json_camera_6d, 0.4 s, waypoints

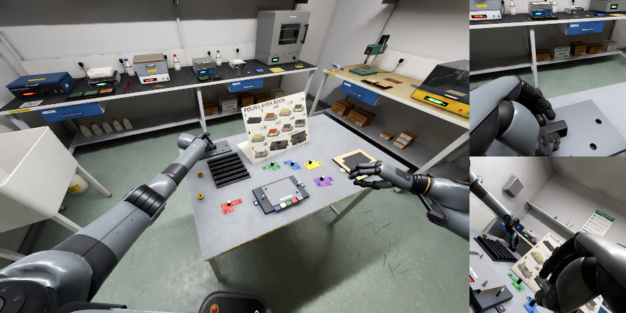R 441 83 571, -51 27 82, -60 -79 -12, 15, tips 17 31 124, 25 62 124, 6 62 124, -13 40 67. L -136 -60 906, 53 42 74, 39 65 -65, 18, tips 17 -32 122, 25 -66 123, 6 -67 123, -13 -40 65. Base. Head 3 45. Camera 632, 0 -71 -70
{"right": {"position": [0.441, 0.083, 0.571], "rotation": [-0.612, 0.554, -0.565, -0.604, -0.788, -0.118], "gripper": 0.015, "thumb": [0.017, 0.031, 0.124], "index": [0.025, 0.062, 0.124], "middle": [0.006, 0.062, 0.124], "ring": [-0.013, 0.040, 0.067]}, "left": {"position": [-0.136, -0.060, 0.906], "rotation": [0.753, -0.634, -0.178, 0.391, 0.648, -0.653], "gripper": 0.018, "thumb": [0.017, -0.032, 0.122], "index": [0.025, -0.066, 0.123], "middle": [0.006, -0.067, 0.123], "ring": [-0.013, -0.040, 0.065]}, "base": [0.000, 0.000, 0.000], "head": [0.047, 0.779]}

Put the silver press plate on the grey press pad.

{"right": {"position": [0.441, 0.083, 0.570], "rotation": [-0.612, 0.554, -0.565, -0.604, -0.788, -0.119], "gripper": 0.015, "thumb": [0.017, 0.031, 0.124], "index": [0.025, 0.062, 0.124], "middle": [0.006, 0.062, 0.124], "ring": [-0.013, 0.040, 0.067]}, "left": {"position": [-0.137, -0.057, 0.909], "rotation": [0.753, -0.633, -0.177, 0.392, 0.649, -0.652], "gripper": 0.029, "thumb": [0.016, -0.024, 0.124], "index": [0.025, -0.069, 0.125], "middle": [0.006, -0.069, 0.124], "ring": [-0.013, -0.040, 0.066]}, "base": [0.000, 0.000, 0.000], "head": [0.045, 0.779]}
